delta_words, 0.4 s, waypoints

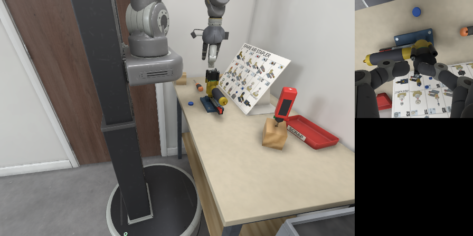R 158 256 860, -2 100 -2, 10 2 99, 12, tips 0 -19 158, 30 121 160, 0 17 160, -30 124 157. Base. Camera 1295, -1 54 84, 100 1 0

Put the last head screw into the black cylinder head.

R right 12 up 42 away 30 cw 5 open 2t500500500i500504496m500500500r500500500 B500500500
